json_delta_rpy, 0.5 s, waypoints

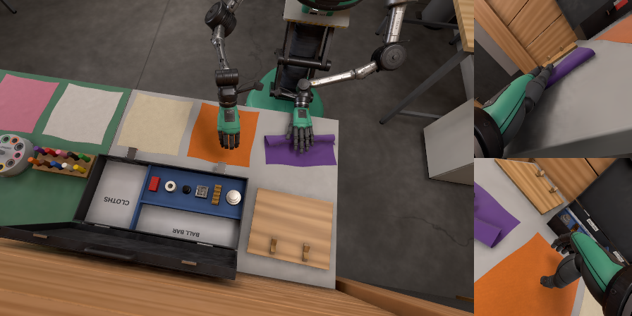R 653 -266 880, 0 -1 -100, 97 24 -1, 70, tips 15 4 124, 21 89 126, 4 89 125, -13 90 122, -28 92 108. L 579 -23 762, 53 2 -85, -84 -12 -53, 29, tips 56 -104 74, 27 -143 97, 4 -153 102, -18 -145 97, -40 -123 85. Base. Camera 1038 -201 1687, -35 -4 -94, -16 99 1

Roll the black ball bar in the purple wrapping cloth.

{"right": {"position": {"x": 0.2, "y": 0.0, "z": -0.1}, "rotation": {"roll": -0.1, "pitch": 0.0, "yaw": 0.1}, "thumb": {"thumb_x": 0.2, "thumb_y": -0.4, "thumb_z": 0.0}, "index": {"index_x": 0.0, "index_y": 0.2, "index_z": 0.0}, "middle": {"middle_x": 0.0, "middle_y": 0.2, "middle_z": 0.0}, "ring": {"ring_x": 0.0, "ring_y": 0.2, "ring_z": 0.0}, "little": {"little_x": 0.0, "little_y": 0.2, "little_z": 0.0}}, "left": {"position": {"x": 0.5, "y": 0.2, "z": -2.8}, "rotation": {"roll": 0.4, "pitch": 0.0, "yaw": -0.6}, "grip": 0.30, "thumb": {"thumb_x": -0.5, "thumb_y": -0.1, "thumb_z": 0.6}, "index": {"index_x": -0.2, "index_y": 0.2, "index_z": 0.3}, "middle": {"middle_x": -0.1, "middle_y": 0.4, "middle_z": 0.4}, "ring": {"ring_x": 0.5, "ring_y": 0.8, "ring_z": 1.0}, "little": {"little_x": -0.4, "little_y": 0.4, "little_z": 0.3}}, "base": {"forward": 0.7, "left": 0.0, "turn_left": 0.0}}
